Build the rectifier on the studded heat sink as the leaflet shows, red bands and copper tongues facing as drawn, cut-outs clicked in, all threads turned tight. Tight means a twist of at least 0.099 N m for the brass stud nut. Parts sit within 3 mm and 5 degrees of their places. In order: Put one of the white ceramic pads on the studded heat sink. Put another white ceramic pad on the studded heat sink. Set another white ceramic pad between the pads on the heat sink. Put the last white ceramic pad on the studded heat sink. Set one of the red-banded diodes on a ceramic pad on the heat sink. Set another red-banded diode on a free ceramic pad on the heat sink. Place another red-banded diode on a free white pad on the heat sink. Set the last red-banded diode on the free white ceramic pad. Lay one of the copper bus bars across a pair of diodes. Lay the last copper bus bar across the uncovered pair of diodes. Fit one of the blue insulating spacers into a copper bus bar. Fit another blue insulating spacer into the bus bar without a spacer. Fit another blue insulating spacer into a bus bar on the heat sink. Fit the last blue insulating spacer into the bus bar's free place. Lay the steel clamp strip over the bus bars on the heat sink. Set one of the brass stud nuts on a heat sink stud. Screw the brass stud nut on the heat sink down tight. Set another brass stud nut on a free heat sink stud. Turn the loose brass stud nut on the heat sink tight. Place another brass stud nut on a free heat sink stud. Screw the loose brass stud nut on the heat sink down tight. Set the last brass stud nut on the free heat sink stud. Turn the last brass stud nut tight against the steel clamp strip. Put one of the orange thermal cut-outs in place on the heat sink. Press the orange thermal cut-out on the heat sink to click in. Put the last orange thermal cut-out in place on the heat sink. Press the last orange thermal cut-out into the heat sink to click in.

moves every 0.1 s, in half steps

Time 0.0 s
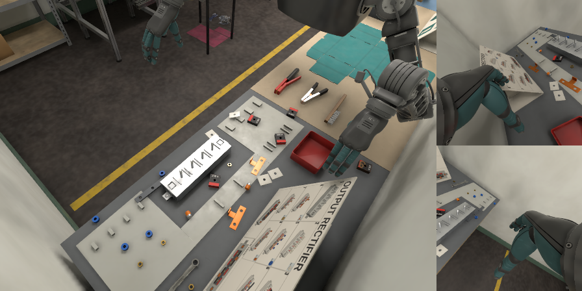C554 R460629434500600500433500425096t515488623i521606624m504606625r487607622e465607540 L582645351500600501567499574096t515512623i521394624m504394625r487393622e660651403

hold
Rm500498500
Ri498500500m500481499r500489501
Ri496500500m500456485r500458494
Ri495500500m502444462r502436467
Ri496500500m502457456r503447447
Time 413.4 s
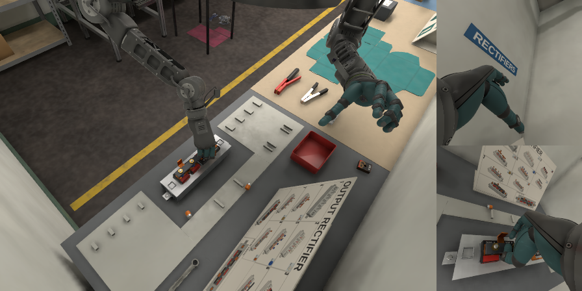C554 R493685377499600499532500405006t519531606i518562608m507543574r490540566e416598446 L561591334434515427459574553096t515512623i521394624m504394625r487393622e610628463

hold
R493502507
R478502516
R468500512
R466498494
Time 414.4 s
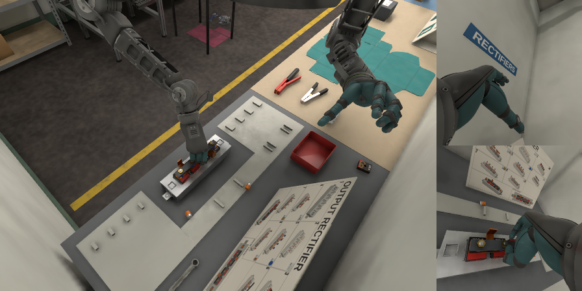C554 R488685373499600500531500405007t514530607i518562608m507543574r490540566e414596444 L560591334434515427459574553096t515512623i521394624m504394625r487393622e610628463

R533498525t504501500
R524500534t507501499i500501500
R502502532t508502499
R470500513t502501499
R460498493t499500500
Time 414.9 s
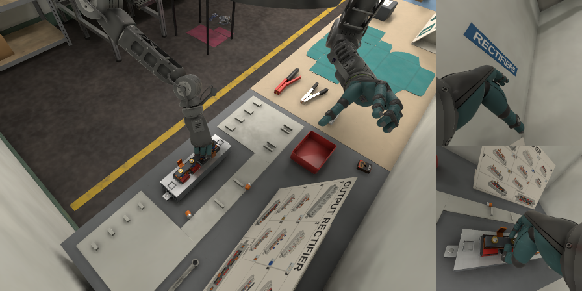C554 R490685380500600500532500405007t519531606i518565609m507543574r490540566e414595448 L561591334434515427459574553096t515512623i521394624m504394625r487393622e610628463

R465500472i499498499
R470498459i499498499e498496476
R496498468
R534500486i500499500
R540502507
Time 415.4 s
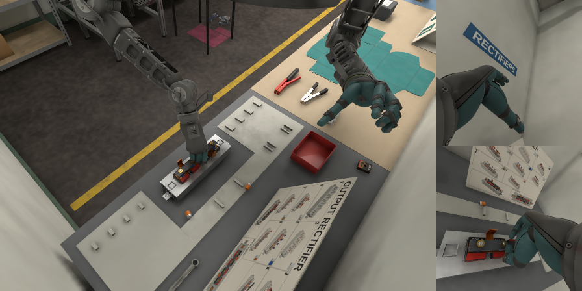C554 R488685373499600500531500405007t514530606i518563607m507543574r490540566e414596444 L560591334434515427459574553096t515512623i521394624m504394625r487393622e610628462

R533500527t504501500
R525502536t507501500
R504502534t509501499
R470500513t502501499
R460498493
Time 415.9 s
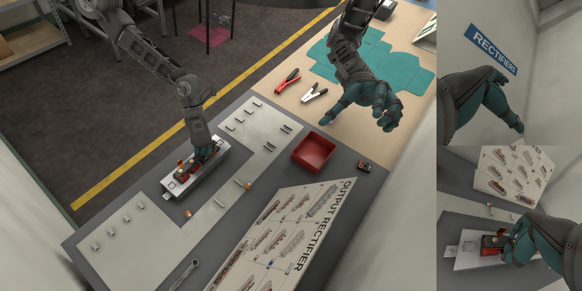C554 R490685380501600500532500405007t519531606i518564609m507543574r490540566e413595447 L561591334434515427459574553096t515512623i521394624m504394625r487393622e610628463

R465500474
R468498459t499500500
R490498465
R532500486
R542502509
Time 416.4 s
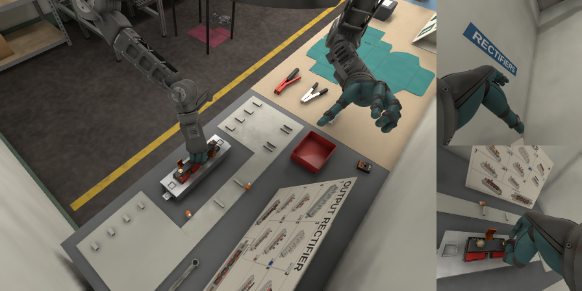C554 R488685373499600500531500405006t514531606i518563608m507543574r490540566e414596444 L560591334434515427458574553096t515512623i521394624m504394625r487393622e610628462

R535502526t504500501
R525504536t507500501
R507504541
R476502516t505500500
R462498491t500500499
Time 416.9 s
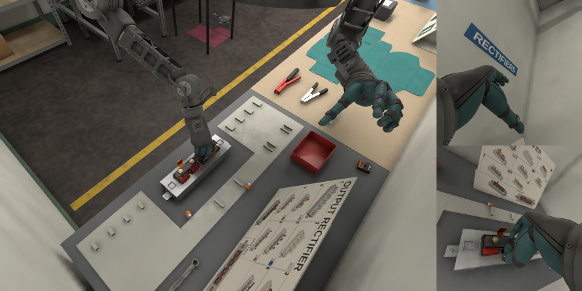C554 R490685380501600500532500405007t519531607i518564608m507543574r490540566e414595447 L561591334434515427459574553096t515512623i521394624m504394625r487393622e610628463

R465498474
R468498459
R490498465t499500500
R532500486
R540502507
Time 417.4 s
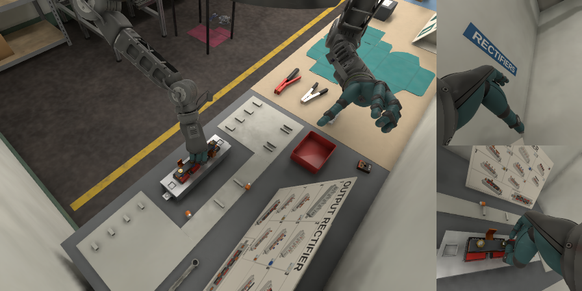C554 R488685373499600500531500405007t514531606i518563608m507543574r490540566e414596444 L560591334434515427458574553096t515512623i521394624m504394625r487393622e610628463

R533502527
R525502536t507501500e498498511
R507502537t509501500
R472500513t503501500
R460498493t500501500
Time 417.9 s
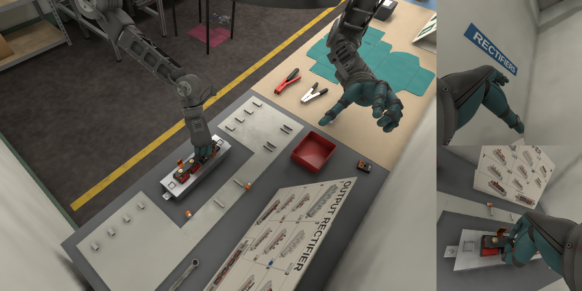C554 R490685380501600500532499405007t519531606i518564608m507543574r490540566e413595447 L561591334434515427459574553096t515512623i521394624m504394625r487393622e610628463

R463502474t499500500
R469502461
R497500470
R536500487
R540500507
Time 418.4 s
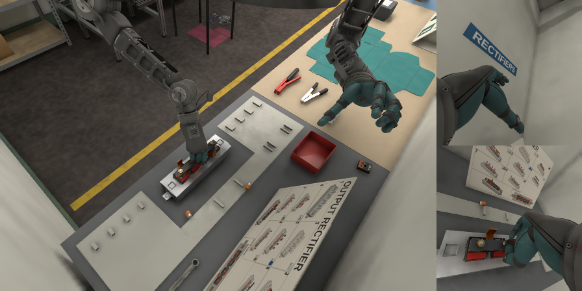C554 R488685373499600500531500405007t514530607i518563608m507543574r490540566e414596444 L560591334434515427459574553096t515512623i521394624m504394625r487393622e610628463

R535500524
R524502534t507501499
R499500531t507502499
R468498514t502501500
R460498493t499500500
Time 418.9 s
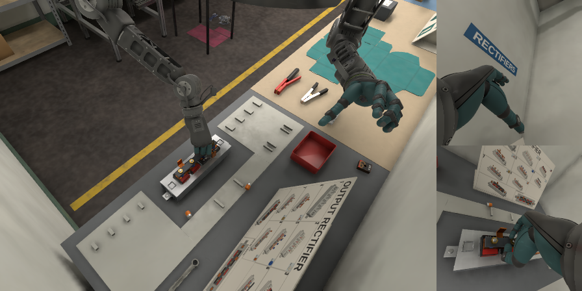C554 R490685380501600500532499405007t519532606i518564608m507543574r490540566e413595447 L561591334434515427459574553096t515512623i521394624m504394625r487393622e610628463

R465502474
R469502461
R499500470
R536500487
R540500507
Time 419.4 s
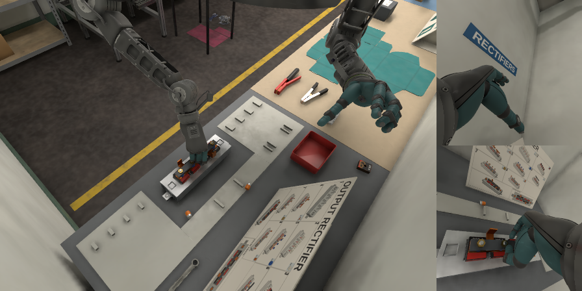C554 R488685374499600500531500405008t514530607i518563608m507543574r490540566e414596444 L560591334434515427459574553096t515512623i521394624m504394625r487393622e610628462

R534498522t504501499
R522500522t506502498
R497500509t506502498
R475500496t501501500
R481500495
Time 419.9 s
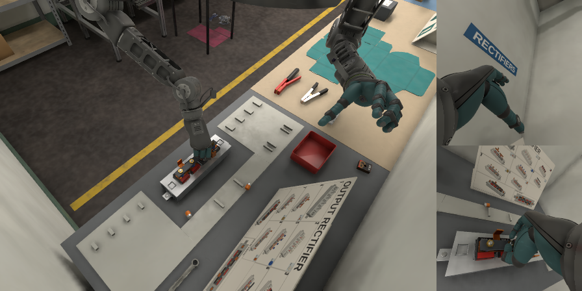C554 R490685377499600499532500405006t519531606i518563608m507543574r490540566e414596446 L561591334434515427459574553096t515512623i521394624m504394625r487393622e610628463

hold
Rt499500500
hold
hold
hold
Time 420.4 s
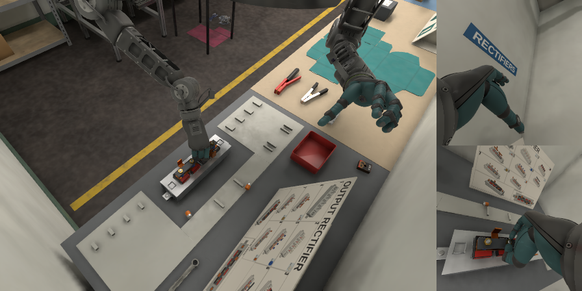C554 R489685376499600500531500405006t518532606i518563608m507543574r490540566e414596446 L560591334434515427459574553096t515512623i521394624m504394625r487393622e610628463

hold
R500500500500508500500t500499500i500501500
R500500500500518500500
R502500502500528500500e514518510
R500502502500534500500t500499500
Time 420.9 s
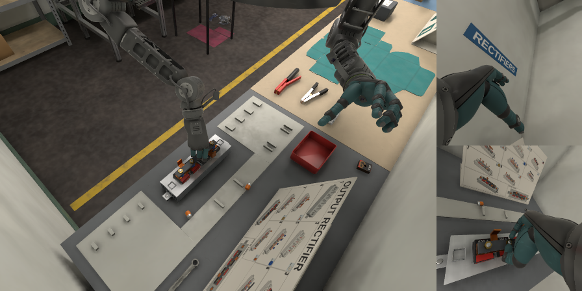C554 R489685376500600500516500401007t518531606i518564608m507543574r490540566e416598447 L560591334434515427459574553096t515512623i521394624m504394625r487393622e610628463

R500502502500528500500
R500502502500520500500
hold
hold
hold
Rt500505500i501495500
